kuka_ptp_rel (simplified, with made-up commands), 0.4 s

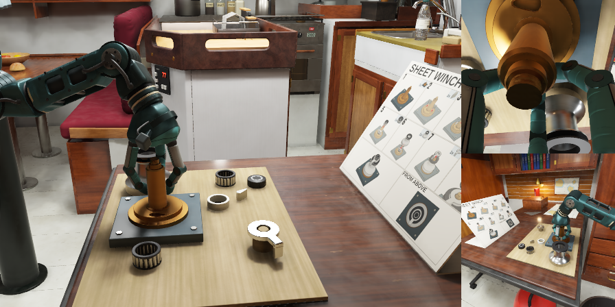R joints -1 2 110 -19 -76 -153, 446 -28 66, 0 -1 -100, -89 47 0, 21, tips 0 -23 152, 19 11 151, -10 6 148. Torso joints 717. Base. Camera 630 -761 417, -5 93 -36, 100 6 -1

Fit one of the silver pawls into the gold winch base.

PTP_REL {A1 -0.01, A2 -0.16, A3 -0.95, A4 -0.10, A5 1.04, A6 0.38}
GRIP(6.7)
